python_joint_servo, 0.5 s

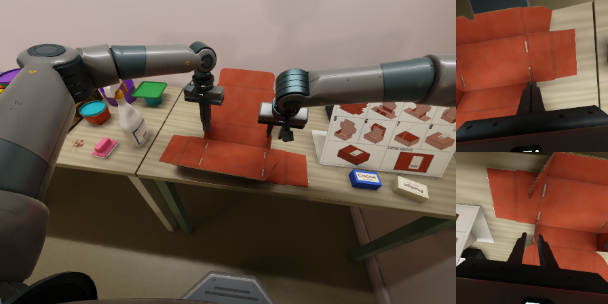R joints 98 29 -103 116 -112 80 -83, 622 -102 887, 41 -4 -91, 10 99 0, 29. L joints 93 27 -99 82 -83 86 -131, 668 152 854, -8 2 -100, 9 100 1, 2. Torso joints 627. Base. Camera 133 9 1348, 64 7 -76, 11 -99 0
right.servo_j([1.716, 0.505, -1.802, 2.030, -1.959, 1.404, -1.455])
right.gripper.move(0.029)
left.servo_j([1.618, 0.468, -1.729, 1.437, -1.453, 1.500, -2.279])
left.gripper.move(0.002)
torso.move(0.627)
base.move(0.000, 0.000, 0.000)

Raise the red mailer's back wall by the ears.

right.servo_j([1.684, 0.751, -1.808, 1.979, -1.634, 1.374, -1.810])
right.gripper.move(0.000)
left.servo_j([1.612, 0.655, -1.790, 1.971, -1.974, 1.273, -1.835])
left.gripper.move(0.000)
